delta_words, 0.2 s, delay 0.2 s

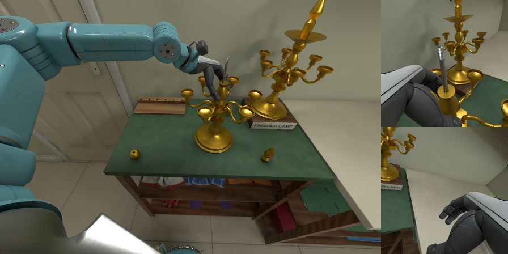R 452 194 100, -9 99 10, 76 0 65, 52, tips 15 13 124, 24 80 125, 6 80 125. L 101 254 405, 49 83 -28, -51 2 -86, 50, tips 15 -14 125, 24 -79 126, 6 -79 125. Base. Camera 489, 0 72 69, 100 0 0

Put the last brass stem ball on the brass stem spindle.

R right 0 close 1t500500500i500500500m500500500 L left 12 up 21 away 7 open 1t500500500i500500500m501500500
